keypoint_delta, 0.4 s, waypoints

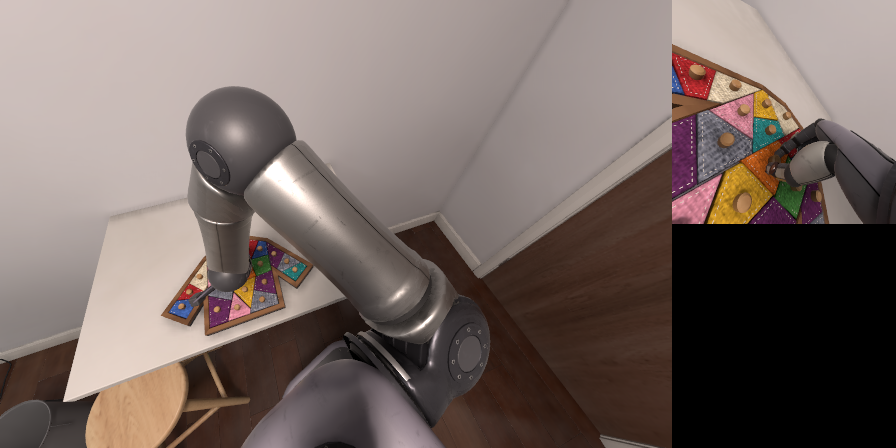R -253 571 243, 0 100 0, -44 0 90, 3, tips 13 28 105, 13 50 106, 6 38 56, -8 35 50. Base. Head -40 55. Camera 601, 0 82 57, 100 0 0

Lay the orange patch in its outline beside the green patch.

R500492499502499497498499505t500498500i500503500m500500500r500500500 B500500500 E501500
